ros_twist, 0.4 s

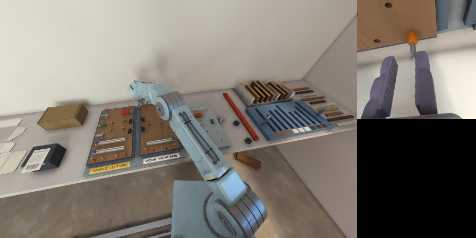R 676 457 57, 41 9 -91, -21 98 0, 22. Base. Head 2 49. Camera 17 187 656, 65 2 -76, 3 -100 0

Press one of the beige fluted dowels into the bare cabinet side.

twist: {linear: {x: -0.107, y: -0.114, z: 0.077}, angular: {x: -0.03, y: 0.20, z: 0.00}}
gripper: {position: 0.022}
cmd_vel: {linear: {x: 0.000, y: 0.000}, angular: {z: 0.000}}
head: {pan: 0.00, tilt: 0.00}
